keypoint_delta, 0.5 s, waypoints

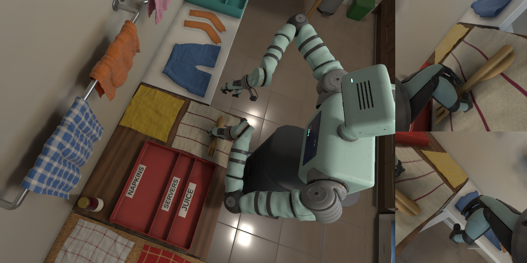R 231 916 567, 0 100 0, -95 0 31, 15, tips 14 20 90, 14 59 92, 5 36 62. L 174 1013 383, 0 100 0, 96 0 -27, 16, tips 14 -20 91, 14 -59 92, 5 -37 62. Base. Camera 1024, 8 92 37, 100 -8 0

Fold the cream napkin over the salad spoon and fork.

R500500500504500499496500502t500500500i500500500m500500500 L502473495502500497496500505t500500500i500500500m500500500 B500500500
